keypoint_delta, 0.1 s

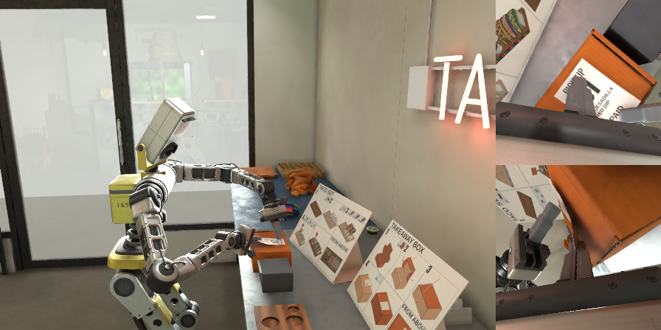R 31 653 1490, 60 31 74, -33 93 -13, 0. L 119 648 1507, 24 87 -44, -88 0 -48, 0. Base. Camera 757, 0 22 97, 100 2 0

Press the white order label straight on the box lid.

R500500500497507500500498501 L500511500500500500500500500 B500500500
